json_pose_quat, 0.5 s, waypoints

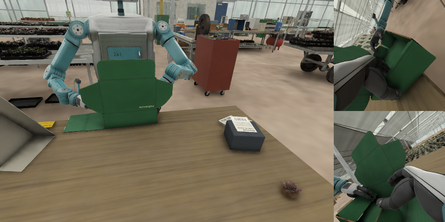R 482 -114 908, 4 98 -20, 99 0 17, 56, tips 21 14 124, 21 84 125, 5 84 125. L 518 95 867, 31 -9 -95, 0 100 -10, 56, tips 16 -13 124, 21 -85 125, 4 -83 125. Base. Camera 1249 -22 1287, -84 23 -49, 24 97 3
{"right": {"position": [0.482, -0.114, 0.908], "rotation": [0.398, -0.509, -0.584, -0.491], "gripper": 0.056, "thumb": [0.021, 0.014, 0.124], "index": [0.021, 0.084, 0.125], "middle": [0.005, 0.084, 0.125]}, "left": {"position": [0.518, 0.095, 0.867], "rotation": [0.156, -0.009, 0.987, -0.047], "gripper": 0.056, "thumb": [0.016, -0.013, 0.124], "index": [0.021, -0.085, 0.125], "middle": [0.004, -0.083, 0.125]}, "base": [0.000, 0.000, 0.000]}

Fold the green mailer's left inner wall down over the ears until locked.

{"right": {"position": [0.483, -0.114, 0.905], "rotation": [0.398, -0.509, -0.585, -0.490], "gripper": 0.061, "thumb": [0.015, 0.010, 0.124], "middle": [0.004, 0.084, 0.125]}, "left": {"position": [0.520, 0.101, 0.849], "rotation": [0.129, -0.014, 0.991, -0.028], "gripper": 0.041, "thumb": [0.015, -0.021, 0.124], "index": [0.021, -0.077, 0.125], "middle": [0.004, -0.076, 0.125]}}
